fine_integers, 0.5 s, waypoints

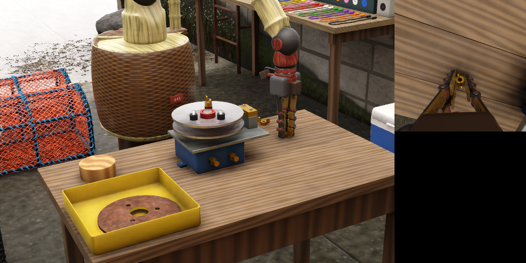R 686 39 21, 0 0 -100, 10 -100 0, 18. Base. Camera 1846 -1271 727, -71 59 -37, 65 76 -4
68557,3937,2134,31341,1544,74,1832,0,0,0

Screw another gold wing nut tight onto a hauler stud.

68379,2437,18651,30117,8828,182,14,-12,12,-1
